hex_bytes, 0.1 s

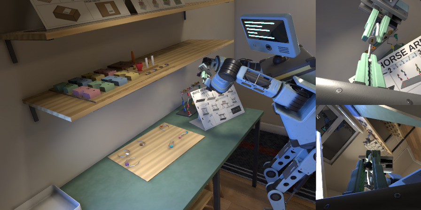R 273 565 1686, -26 28 -92, 59 80 8, 15. L 268 583 1636, -33 14 93, 75 64 17, 4. Base. Camera 916, -5 40 92, 99 12 0

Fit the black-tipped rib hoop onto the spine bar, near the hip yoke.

800800800800800800FF1800800800800800800D28800800800
